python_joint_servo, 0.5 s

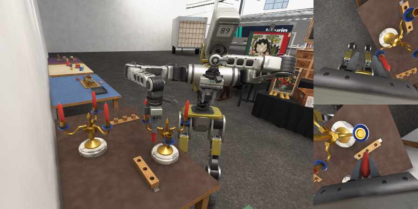R joints 101 56 -97 93 -84 92 111, 471 -304 1025, -1 0 -100, 96 27 -1, 20. L joints 112 8 -85 108 112 -89 -84, 290 -47 1110, 1 -2 -100, -10 -100 2, 38. Torso joints 441. Base. Camera 1129 -233 1418, -92 -9 -38, -11 99 4
right.servo_j([1.757, 0.979, -1.698, 1.618, -1.459, 1.605, 1.934])
right.gripper.move(0.020)
left.servo_j([1.955, 0.139, -1.485, 1.885, 1.959, -1.561, -1.474])
left.gripper.move(0.038)
torso.move(0.441)
base.move(0.000, 0.000, 0.000)

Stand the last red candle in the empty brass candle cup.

right.servo_j([1.875, 0.850, -1.666, 1.667, -1.340, 1.705, 2.120])
right.gripper.move(0.016)
left.servo_j([1.909, 0.491, -1.519, 1.968, 1.924, -1.637, -1.740])
